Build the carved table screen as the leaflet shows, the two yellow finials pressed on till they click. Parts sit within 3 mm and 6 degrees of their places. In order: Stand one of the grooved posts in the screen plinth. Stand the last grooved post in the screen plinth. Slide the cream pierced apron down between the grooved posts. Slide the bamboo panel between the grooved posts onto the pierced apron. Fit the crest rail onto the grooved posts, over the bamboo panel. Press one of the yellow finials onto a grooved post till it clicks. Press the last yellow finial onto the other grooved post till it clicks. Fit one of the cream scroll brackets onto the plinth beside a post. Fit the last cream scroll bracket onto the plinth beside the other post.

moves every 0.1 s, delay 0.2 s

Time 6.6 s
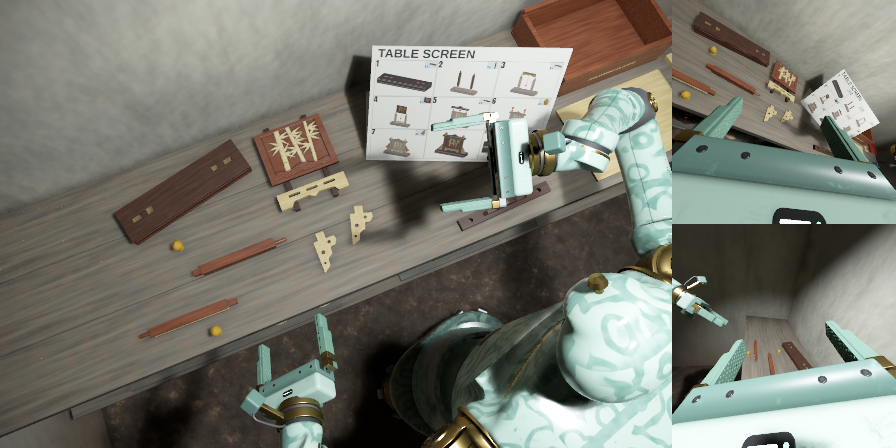C574 R535680323401507487485457589110e634721367 L478719265485550585581457540110e486750175

hold
B500501499
B500505497
B501511494
L499500499 B501517490
R498500499 B501522487
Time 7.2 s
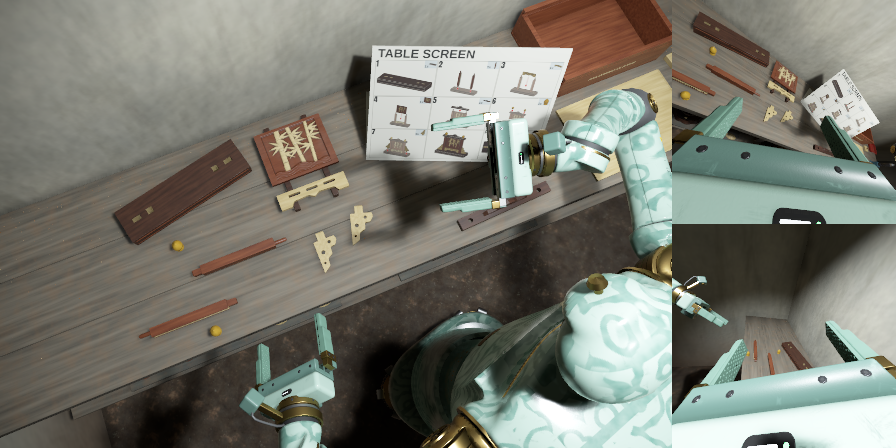C574 R535680323401506488486457589110e633721365 L477719265486550585581457539110e484750175

B501526485
R501499499 B502531482
B503536479
B503540477
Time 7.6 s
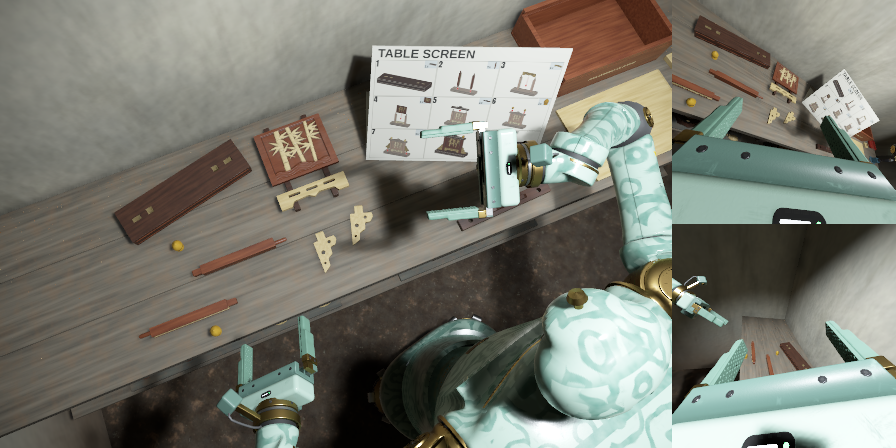C574 R529680319400506492490457590110e630721357 L469719265490550586583457535110e472750174

B503543475
B503546473
B503550471
B504552470
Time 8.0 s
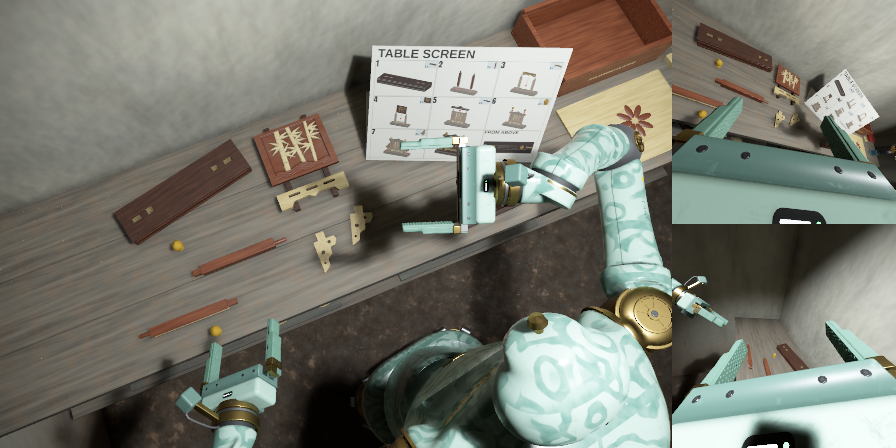C574 R520680315400506500497457590110e623721345 L455719265496550587586457528110e451750174

B504555468
B504556468
B504557467
B504557467
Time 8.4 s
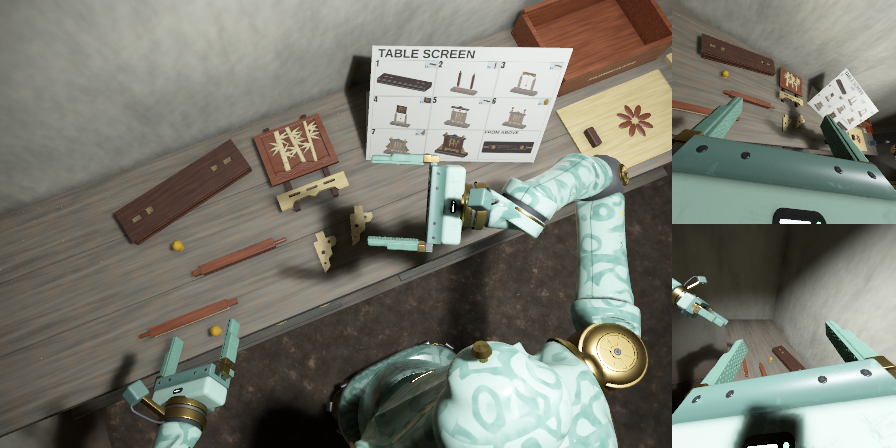C574 R507680310401507510506457590110e613721329 L438719266505550587588457520110e425750176

B505558466
B505557467
B504555468
B504554468
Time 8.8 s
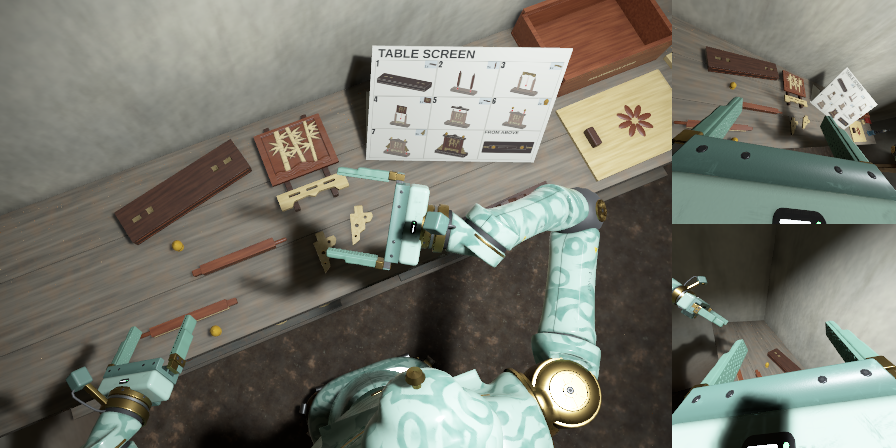C574 R493680306402507520515457589110e601721314 L420719270514550586589457511110e398750182

B504553469
B503550471
B503547473
B503544474
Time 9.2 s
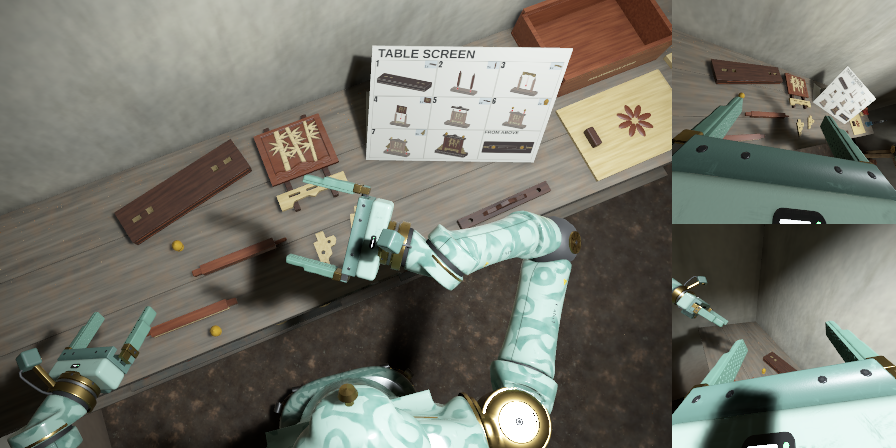C574 R480680303405507530524457587110e588721301 L404719275522550584590457502110e374750189

B503541476
B502537479
B502532482
B502526485
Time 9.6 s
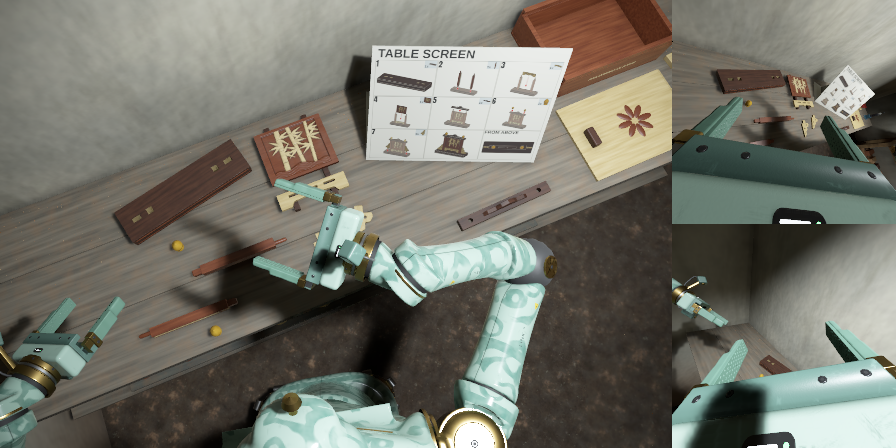C574 R470680302407507537530457585110e578721292 L392719279528550582590457495110e355750196

B501521487
B501517490
B501512493
B500507496
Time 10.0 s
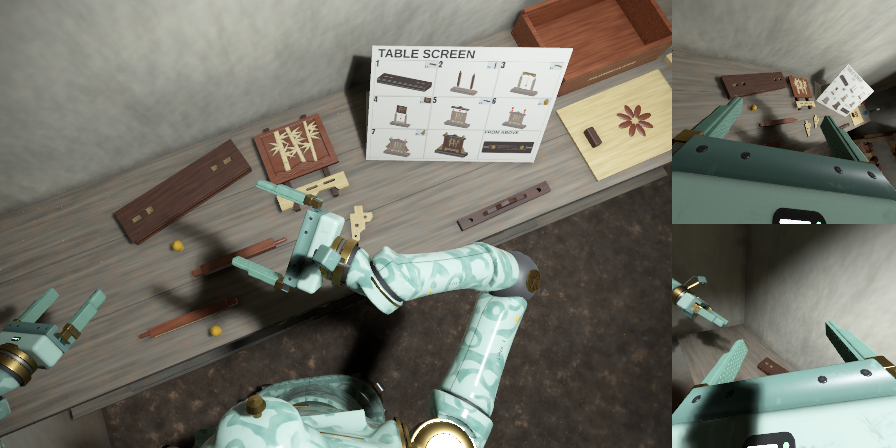C574 R464680302409507540534457584110e572721288 L386719282532550581590457492110e345750201

hold
hold
hold
hold
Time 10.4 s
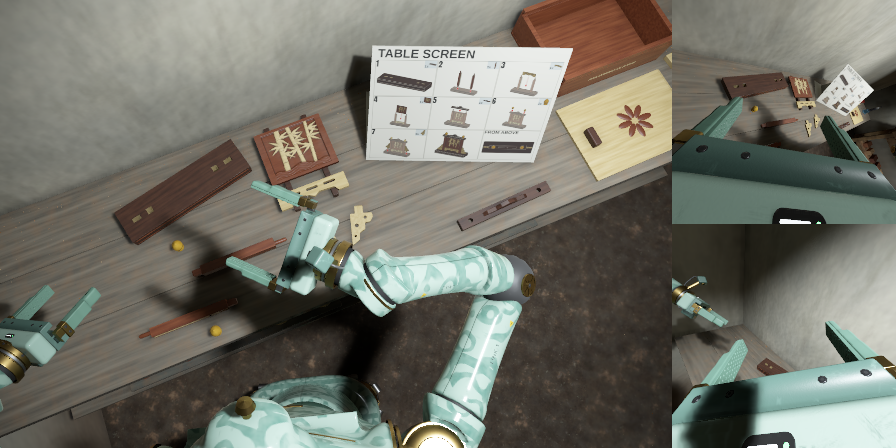C574 R464680302409507541534457583110e571721287 L385719283532550580590457491110e344750202

hold
hold
hold
L501486499495496496500
L503472498490491491492
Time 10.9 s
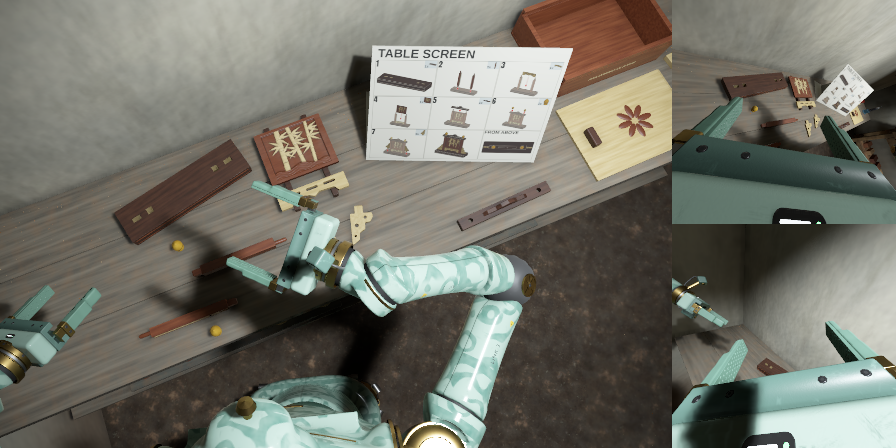C574 R464680302409507541534457583110e571721287 L385719283532550580590457491110e344750202

L505466496486487488500
L505468495483485485481
L506485495481485484500
L507508495481484483486
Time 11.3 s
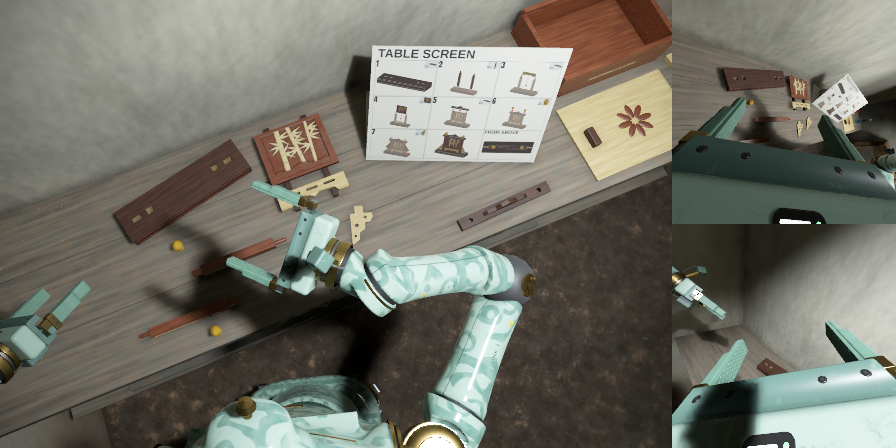C574 R464680302409506541534457583110e571721287 L386707282528559576582444513090e336723201

L507530495481483483500
L507546494481483483487
L508553494481483483500
L509554493480484483487
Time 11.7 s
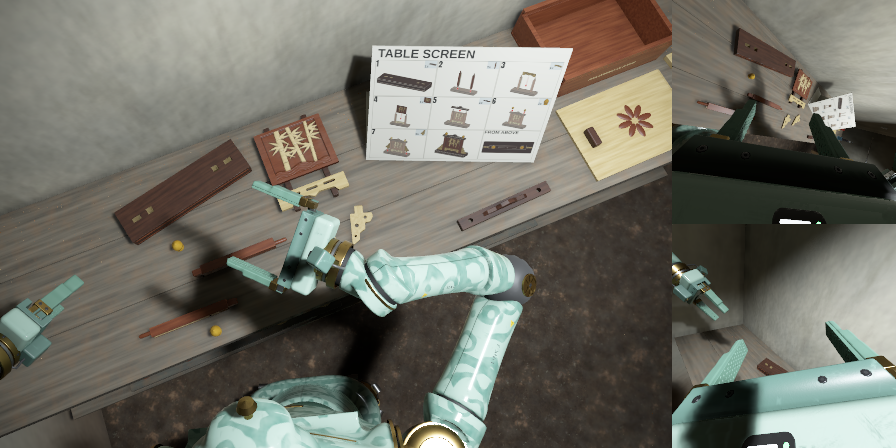C574 R464680302409507541534457583110e571721287 L389714280527572563558435549064e336721201

L509554493480484483500
L509553493480483484500
L509553493480483484500
L509552494481483484500
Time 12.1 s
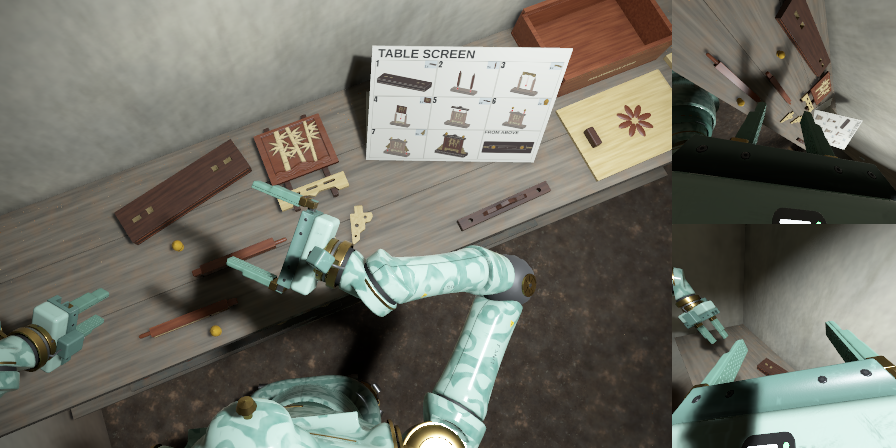C574 R464680302409507541534457583110e571721287 L393739277534581548524444579050e338731199

L510551494481483483500
L510551494480484483500
L509549495481484484500
L509545495483485486500
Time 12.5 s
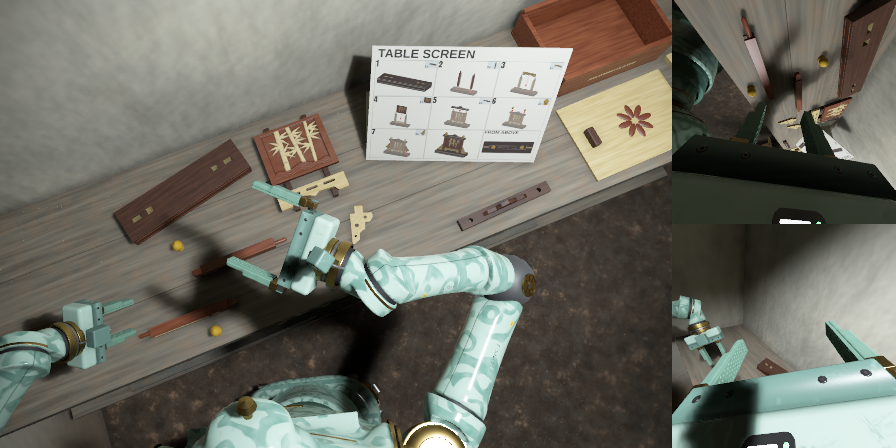C574 R464680302409507541534457583110e571721287 L397763275545583533489469594050e340739195

L508536496487489489500
L505524497491492492500
L502513498495495495500
L501505499498498498500
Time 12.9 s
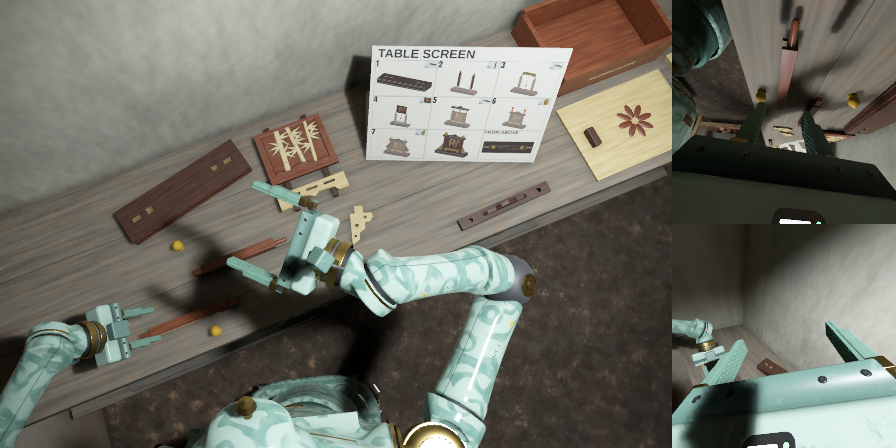C574 R464680302409507541534457583110e571721287 L400781273556580523466496594050e342744193

hold
hold
L500499500
hold
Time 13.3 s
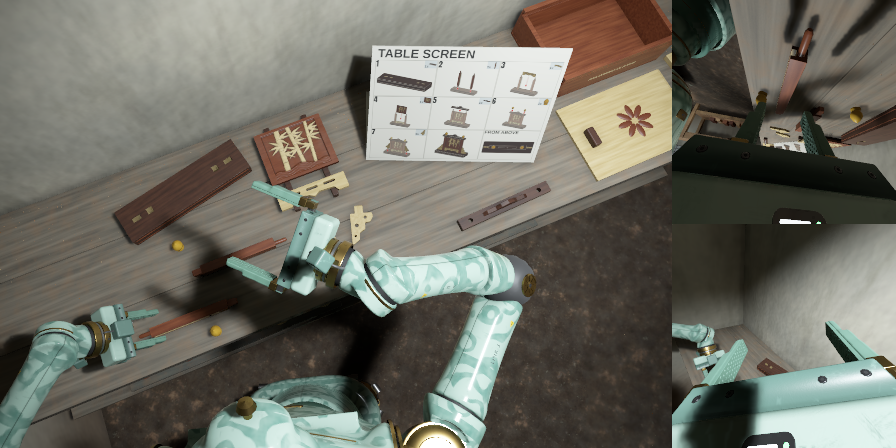C574 R464680302409507541534457583110e571721287 L401784273557579523463500593050e342745193

hold
L503510502
L507521504
L509526504
L509526504
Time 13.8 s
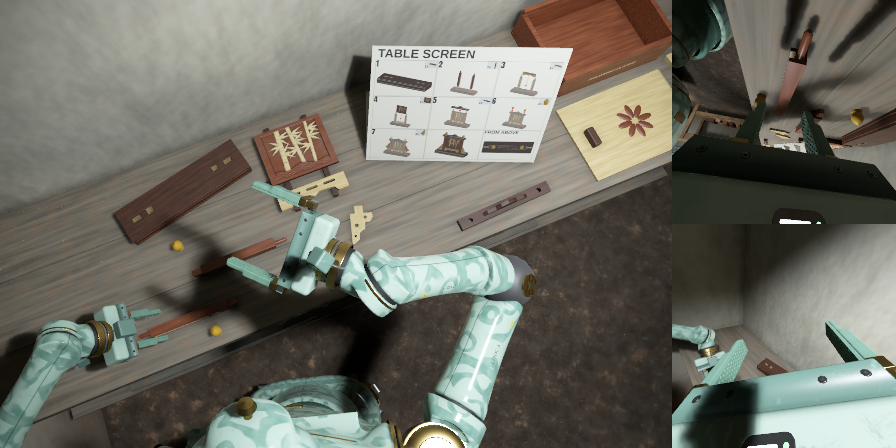C574 R464680302409507541534457583110e571721287 L402788274557579523464500593050e343747194

L508522504
L506517503
L505512502
L503509501
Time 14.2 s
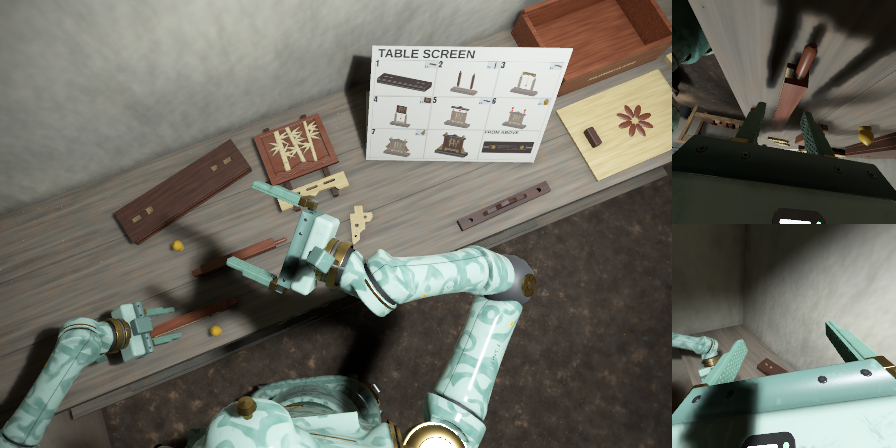C574 R464680302409507541534457583110e571721287 L405799276557579523463500593050e346755196

L502504500
L501501499500500501500
L500499499
L500499500500500500460
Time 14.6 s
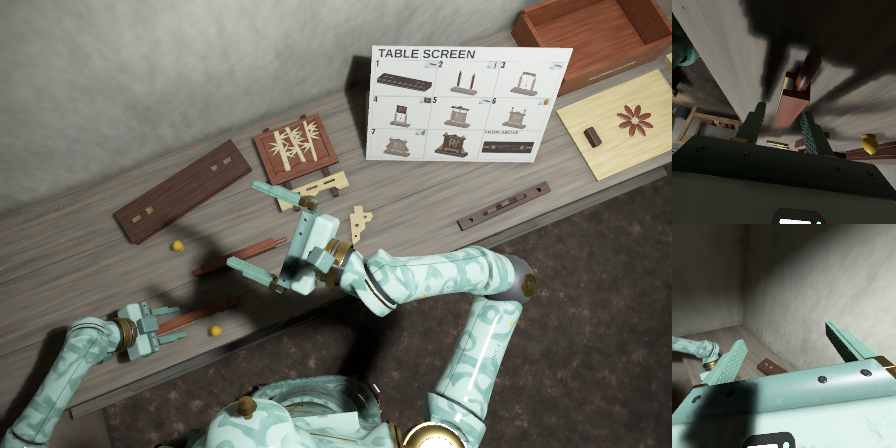C574 R464680302409507541534457583110e571721287 L406801276557579523463500593050e348757196

L500500500500500500460
L500500500500500500460
L500499500500500500479
hold
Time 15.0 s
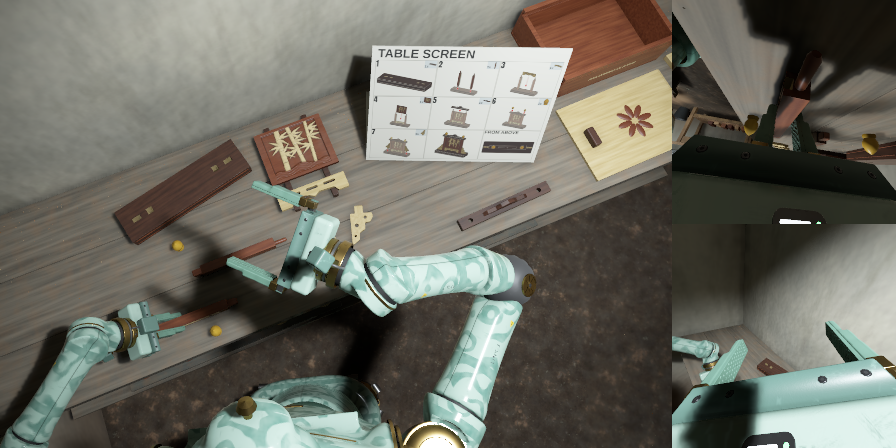C574 R464680302409507541534457583110e571721287 L406801276557579522463500593022e347757197

L500500499
hold
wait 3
L500491500
L500482500
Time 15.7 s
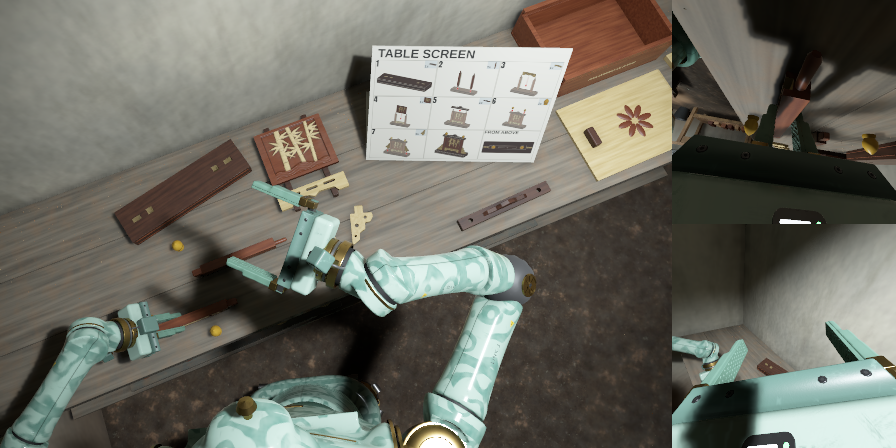C574 R464680302409507541534457583110e571721287 L406801276557579523463500593022e347756196

L500475500
L501471502501501501500
L502470511502504505500
L503471521503507510500e498498537
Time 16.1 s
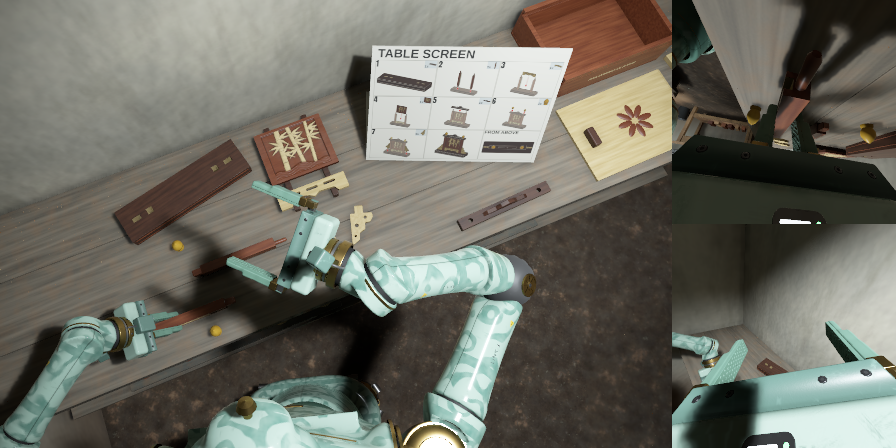C574 R464680302409507541534457583110e571721287 L406793276556580523463499593022e344750199

L504474530504510515500e510516550
L505476536506512518500e518519560
L506475542508514521500e520507569
L505472548509516524500e523492574
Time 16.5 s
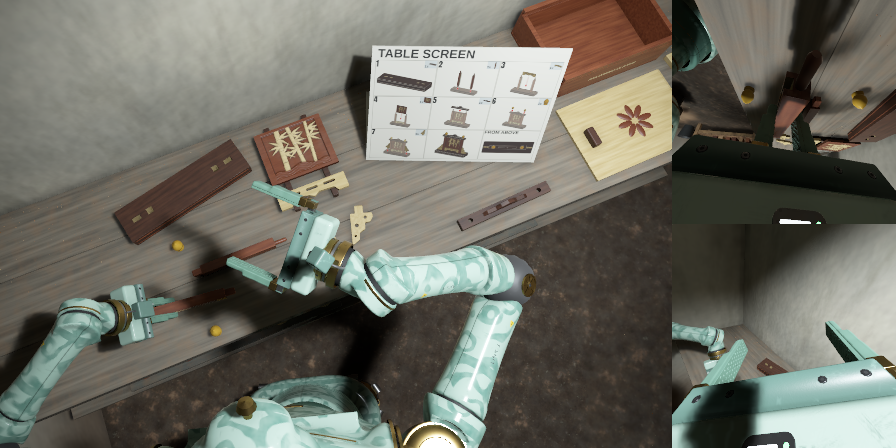C574 R463680302409507541534457583110e571721287 L407781286544588520476490597022e347753220

L505469552509516526500e527481572
L506467553510516526500e531475565
L506467553510517526500e534474556
L506467553509517526500
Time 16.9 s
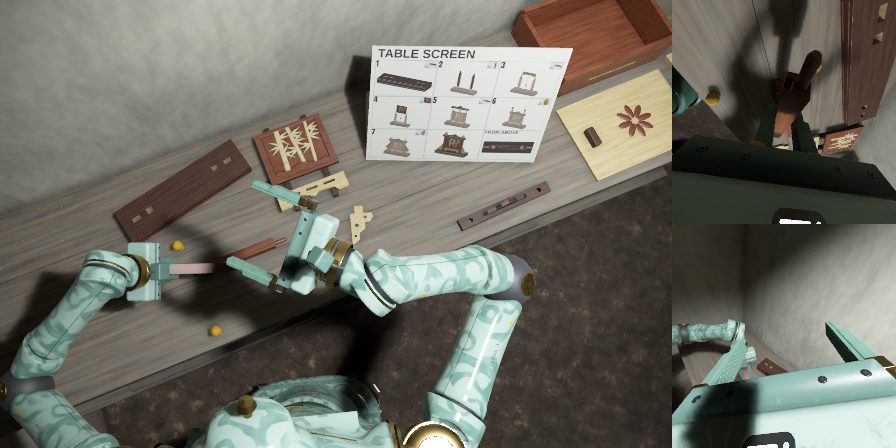C574 R463680302409507541534457583110e570721287 L409769308515596523506476597022e359746252

L506466554510517526500e536470541
L506466553510517526500e535473533
L506470552510517526500e539484528
L507478552509517525500
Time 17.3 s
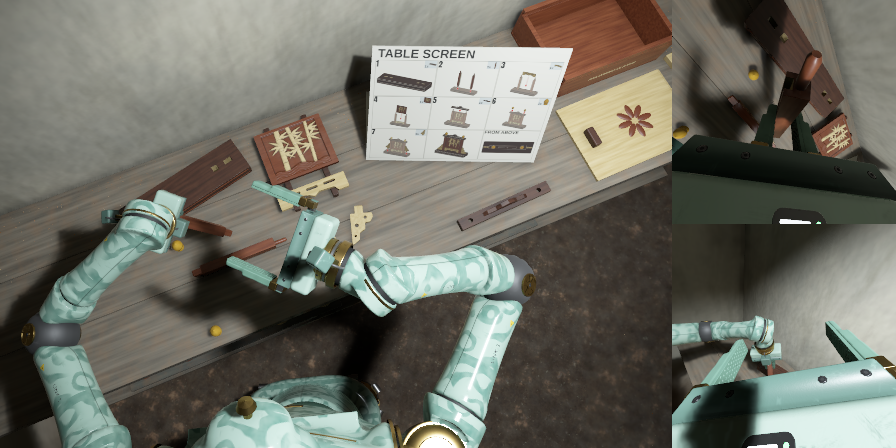C574 R464680302409507541534457583110e571721287 L412755332484592535541474587022e375733271

L508491552509517525500
L509507550509516524500
L508516545509515522500
L506518536507513517500
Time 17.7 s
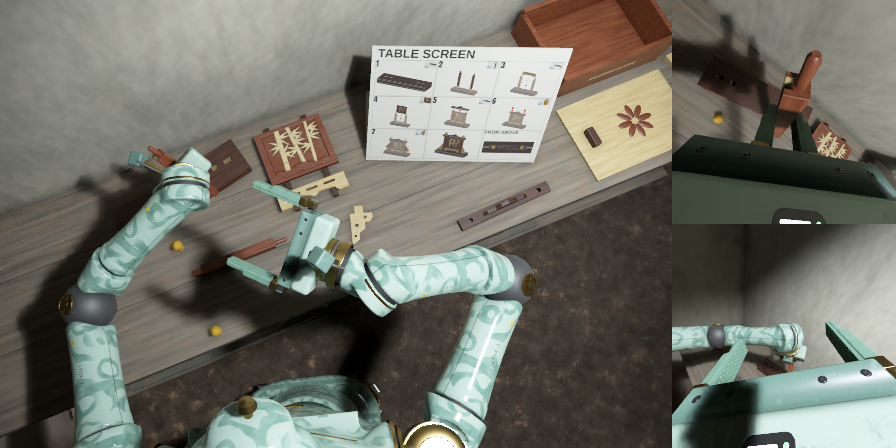C574 R464680302409507541534457583110e571721287 L415748355462577551569487571022e392733278

L503514523505509511500
L502508511503505505500
L501504504
L500502500500501500500
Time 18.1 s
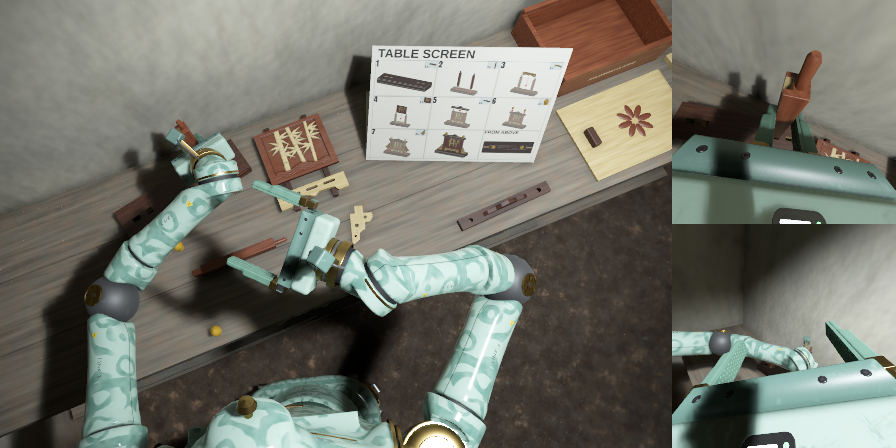C574 R464680302409507541534457583110e571721287 L417755369454562564581500559022e397733280

hold
hold
hold
L500499500
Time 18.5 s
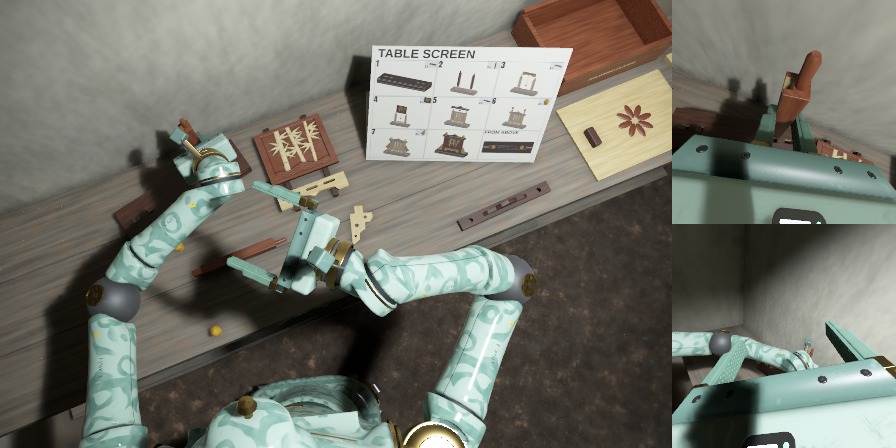C574 R464680302409507541534457583110e571721287 L417755369454561565582500558022e397734280

hold
L502502499
L506506498499499500500
L507509498
L505509498499499500500
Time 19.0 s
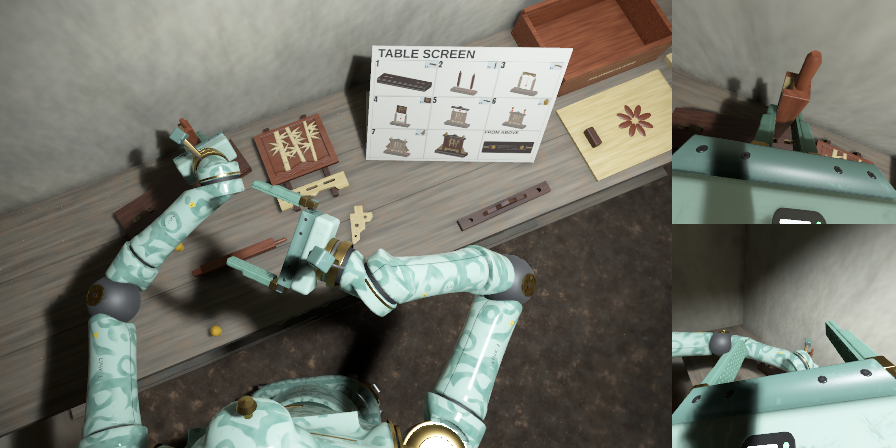C574 R464680302409507541534457583110e571721287 L418756369454562564582500558022e398734280

L503506498
hold
hold
hold
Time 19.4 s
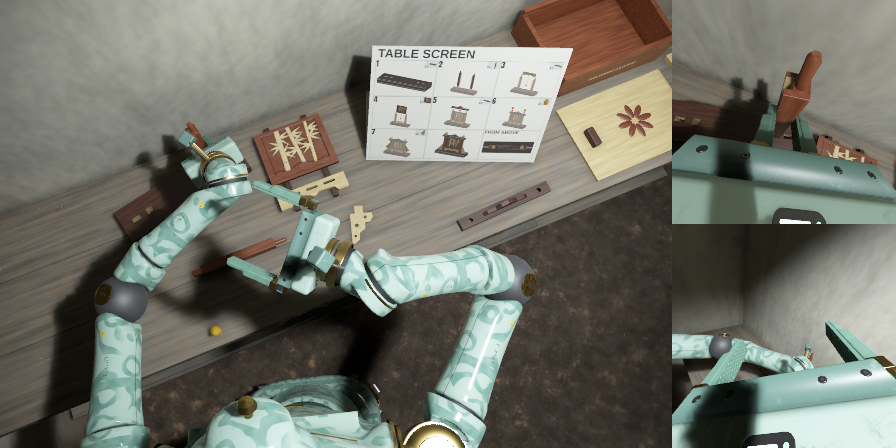C574 R464680302409507541534457583110e571721287 L420760369454563563581501559022e399736280

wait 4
L500500499
L500502499
L500504499
L500505499
L500505499
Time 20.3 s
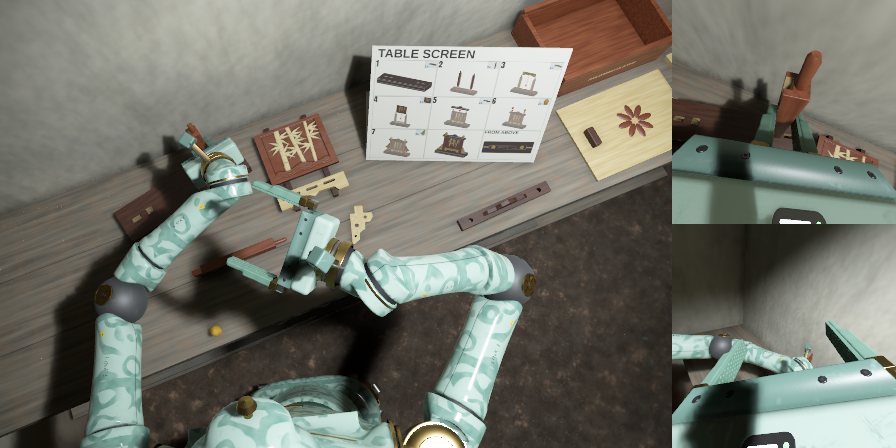C574 R464680302409507541534457583110e571721287 L420761368454563563581501559022e399736280

L501505499
L500505499
L500505499
L500505499
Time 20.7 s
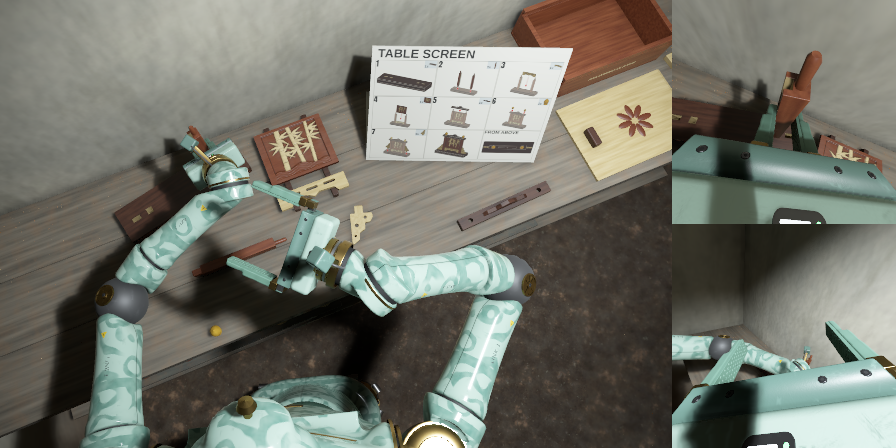C574 R464680302409507541534457583110e571721287 L420764368453562563581501559022e399737279

L501504499
L501504499
L500505499
L500504499
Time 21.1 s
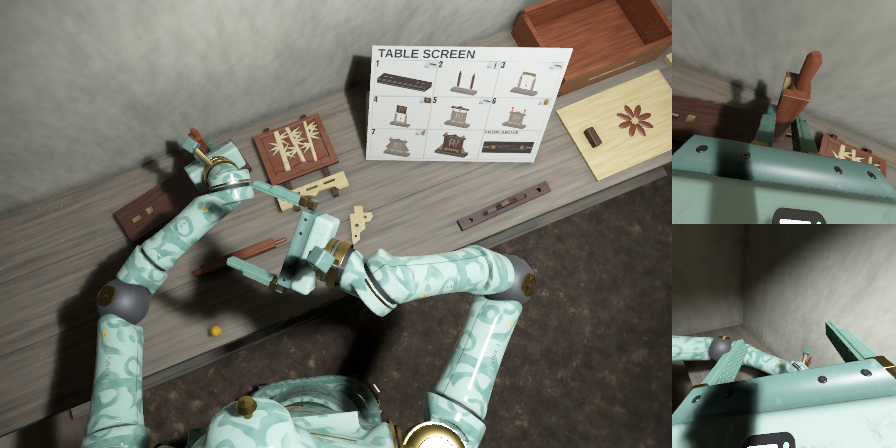C574 R464680302409507541534457583110e571721287 L420766368453562563581501559022e399738279

hold
hold
L500501500
L500500500499500500525
hold
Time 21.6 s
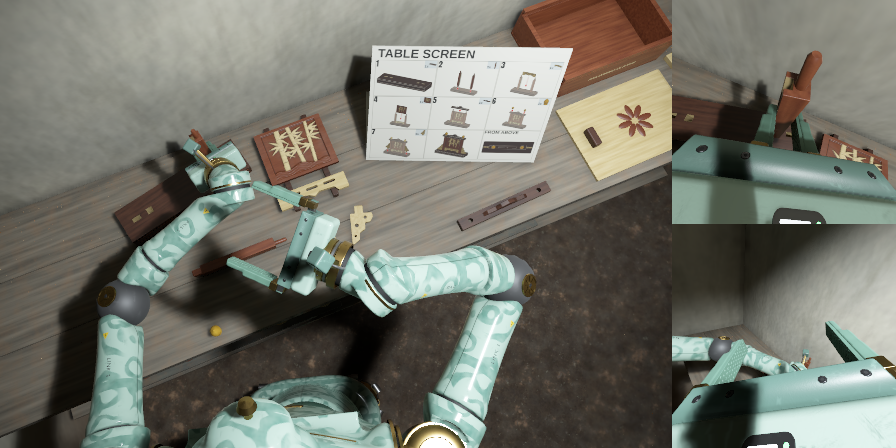C574 R464680302409507541534457583110e571721287 L420766368453562563581501559022e399738279

hold
hold
L500498498
L503491495
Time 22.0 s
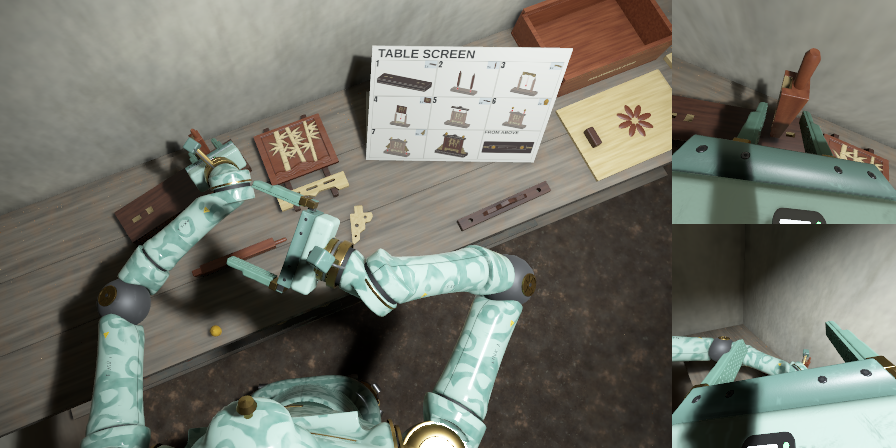C574 R464680302409507541534457583110e571721287 L420767369453562563581501559047e400738279

L505483492
L508476488e498492501
L510473486
L511471485
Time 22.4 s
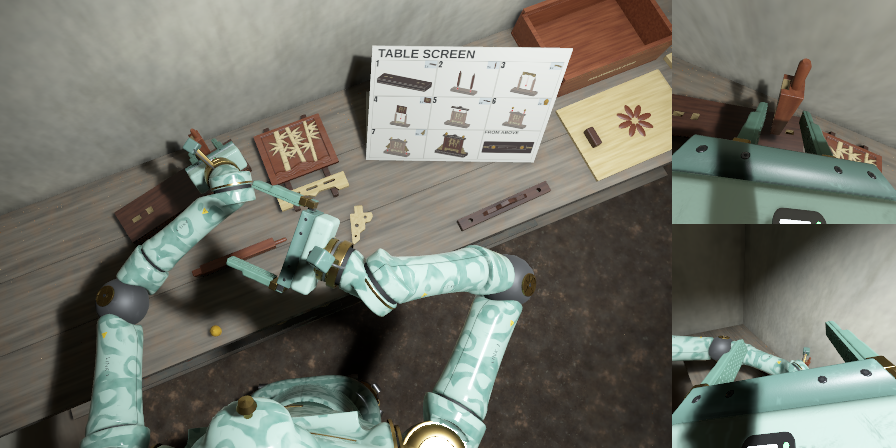C574 R464680302409507541534457583110e571721287 L422760365454562563581501559047e399737279

L511472485
L509475487
L507480489
L504489493
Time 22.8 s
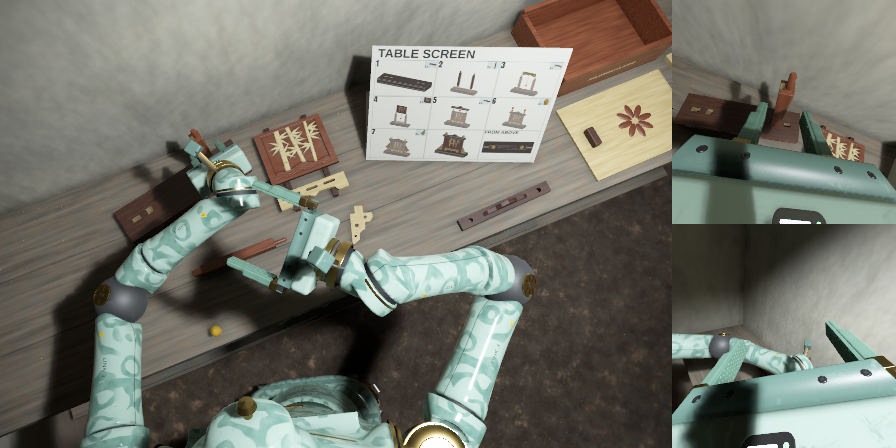C574 R464681302409507541534457583110e571721287 L427748359454563563581501559047e400734280

hold
hold
hold
hold
hold
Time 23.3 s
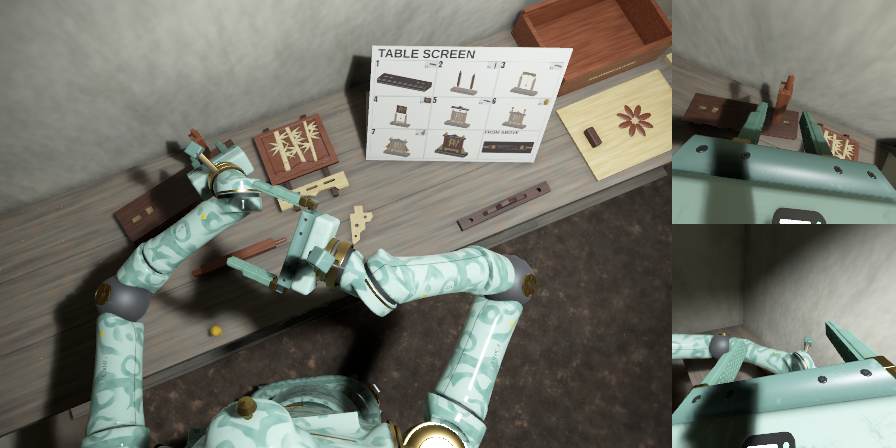C574 R464680302409507541534457583110e571721287 L428746358453562563581501559047e401734280

R496515501498498497484 L501502491500506500500
R492532503496495493472 L503504482500514500500
R488544505495493490500 L503507475499520499500
R487552506494492488488 L503509470499523500500
R486556506493492486500 L504510466499525500500
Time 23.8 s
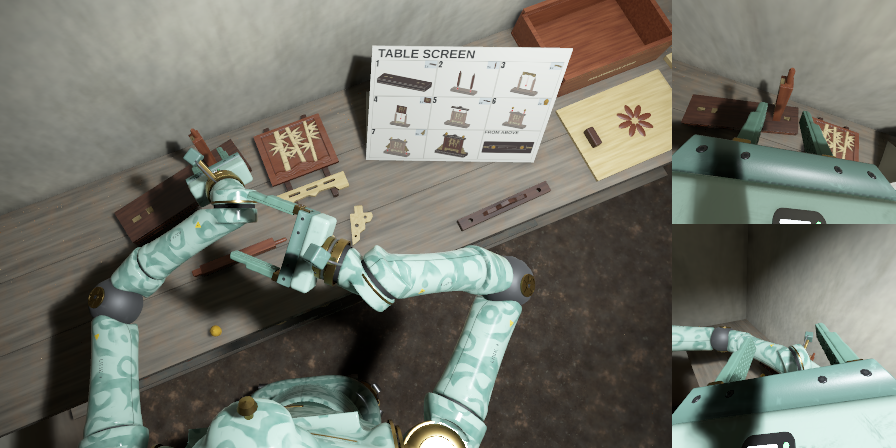C574 R461690303408515536527458586082e570725287 L429747353463563569588501547047e391738277

R487558505493492486489 L505510465498526500500
R487557505493492487500 L505509465498526500500
R487557506493491487489 L506509464499526500500
R487556506493491486500 L506510464499526500500
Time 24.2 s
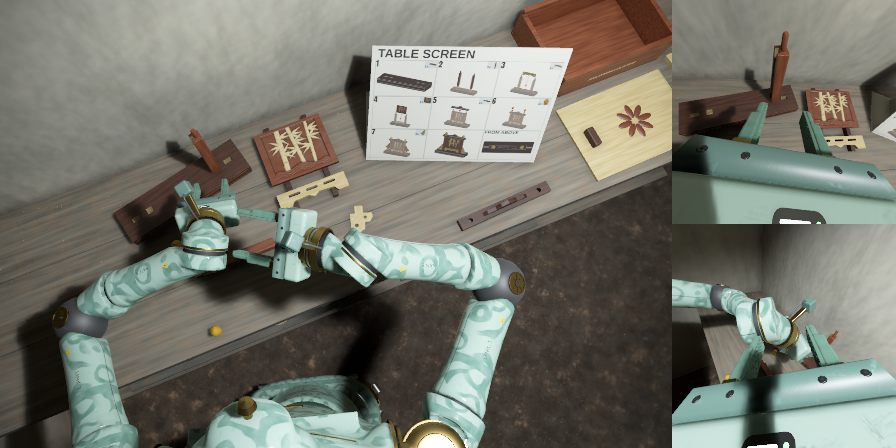C574 R455715306409536522508464593059e567731287 L431751338491564577599502510047e373742267

R488557505493492486500 L505510463498527500500
R489557506494492486500 L505509463498527500500
R489556506494492486500 L505509462499527500500
R489555506493492487500 L505510462499526500500
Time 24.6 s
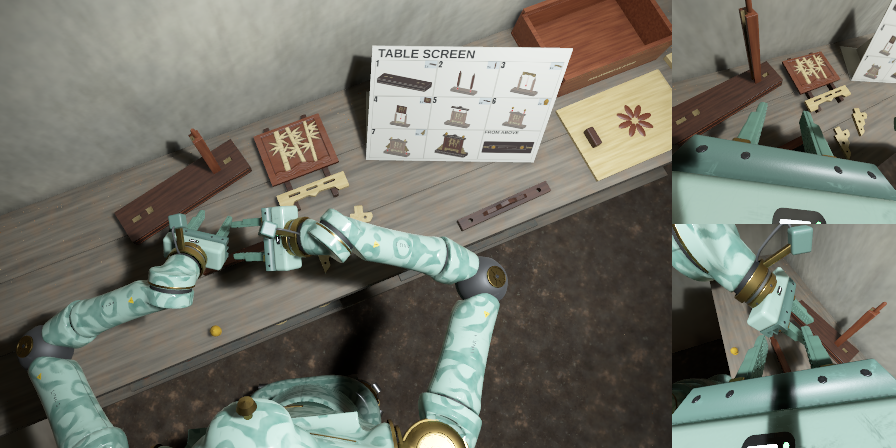C574 R449741310417556505488474596048e560734289 L434756322521565573595502470047e359744253

R489556506493492487500 L505509461499526499500
R489553506494492487500 L505508462499526499500
R490550505494492487500 L504508464499525500500
R493541505496494490500 L503507470499520500500
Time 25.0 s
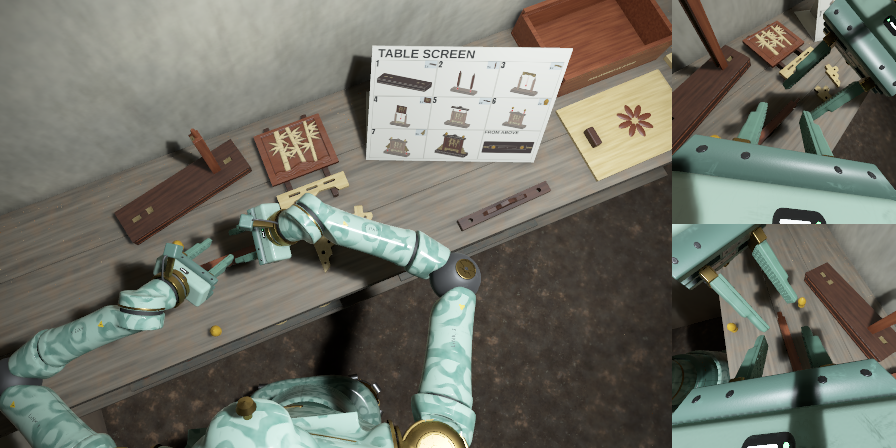C574 R444766313430571488472489595048e546737292 L436760306547566558577501436047e348742239

R495528504497496493500 L502505479499514500500
R498515502498498496500 L502502488500508500500
R499505501 L500500495500504500500
R500501500501500499500 L500500498
